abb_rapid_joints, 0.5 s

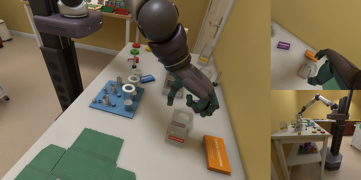R joints 38 61 -3 54 -141 -40 118, 655 -390 1011, 0 0 -100, 100 -4 0, 74, tips 15 2 124, 24 91 125, 7 91 125, -10 40 67, -22 39 60. Torso joints 782. Base. Camera 582 -708 1289, -18 76 -63, 96 28 7
MoveAbsJ [38.3,61.0,-3.5,54.0,-140.6,-40.3,118.0], vmax, fine, tool0;
g_MoveTo 74.1;
Set_thumb [14.9,2.2,124.4];
Set_index [23.7,91.3,125.2];
Set_middle [6.5,91.4,125.3];
Set_ring [-10.0,40.1,66.6];
Set_little [-21.6,39.0,60.0];
Set_torso [781.5];
Set_base [0.0,0.0,0.0];

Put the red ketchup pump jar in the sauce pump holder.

MoveAbsJ [38.5,65.1,-2.8,53.6,-138.6,-37.0,115.4], vmax, fine, tool0;
g_MoveTo 73.7;
Set_thumb [15.1,2.6,123.9];
Set_index [23.6,91.3,125.0];
Set_middle [6.8,91.1,125.3];
Set_ring [-10.0,40.2,66.6];
Set_little [-21.0,39.7,59.4];
Set_base [-0.2,0.2,0.0];
